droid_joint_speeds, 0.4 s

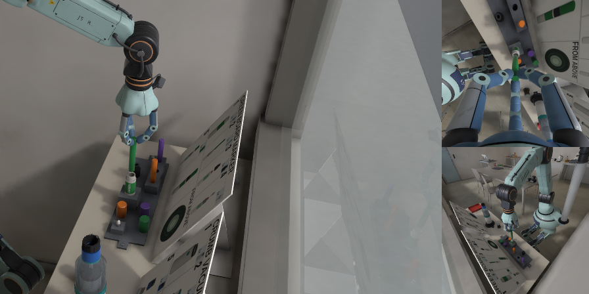R joints -32 11 95 -7 65 63, 398 236 223, -1 0 -100, 87 -49 0, 9, tips 0 -12 146, 10 6 146, -12 7 146. Torso joints 145. Camera 997 -640 1036, -31 73 -61, 86 49 15

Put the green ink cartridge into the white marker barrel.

[0.02, 0.03, 0.04, 0.00, -0.07, -0.01, 1.00, 0.000, 0.000, 0.000, 0.000, 0.000, 0.000, 0.000, 0.000, 0.000, 0.000]
